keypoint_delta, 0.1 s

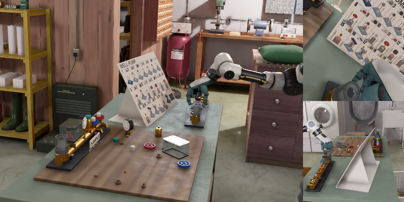R 226 493 1682, 1 100 1, -91 1 40, 31, tips 15 15 124, 15 78 126, 6 43 74, -10 40 65, -22 39 58. Base. Camera 1482, 1 28 96, 100 -4 0

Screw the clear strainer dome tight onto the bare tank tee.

R501498501497501518498500477t500500500i500501500m500500500r500500501l500500500 B500500500
